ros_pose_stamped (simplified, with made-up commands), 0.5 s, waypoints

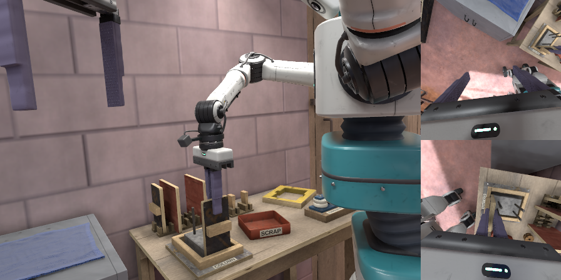R 407 -2 155, 0 0 -100, 81 -59 0, 11. L 416 405 450, 0 0 -100, 0 -100 0, 128. Base. Camera 127 675 431, 38 -92 -12, -92 -37 -6
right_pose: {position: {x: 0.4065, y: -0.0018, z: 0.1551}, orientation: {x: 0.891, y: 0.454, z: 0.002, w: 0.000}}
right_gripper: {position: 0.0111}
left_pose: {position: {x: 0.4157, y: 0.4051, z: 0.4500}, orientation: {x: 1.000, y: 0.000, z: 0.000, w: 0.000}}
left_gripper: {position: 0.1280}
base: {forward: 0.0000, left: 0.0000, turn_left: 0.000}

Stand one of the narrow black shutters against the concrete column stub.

right_pose: {position: {x: 0.4065, y: -0.0018, z: 0.1431}, orientation: {x: 0.891, y: 0.454, z: 0.002, w: 0.000}}
right_gripper: {position: 0.0291}
left_pose: {position: {x: 0.4165, y: 0.4050, z: 0.4501}, orientation: {x: 1.000, y: 0.000, z: 0.001, w: 0.000}}
base: {forward: -0.0001, left: 0.0000, turn_left: 0.000}
